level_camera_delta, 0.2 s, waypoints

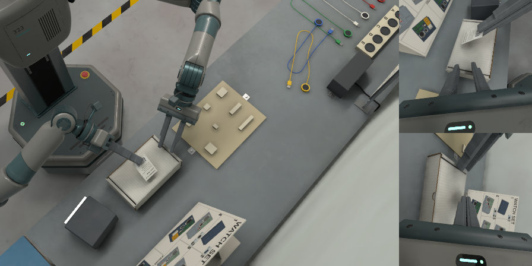R -92 1278 414, 81 51 -29, 39 -84 -37, 0. L 0 1310 476, -26 74 -62, -92 0 39, 32. Base. Camera 1395, 8 93 37, 100 -8 0

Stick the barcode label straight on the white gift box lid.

R500508500500499500499 L496500490500500500468 B500500500
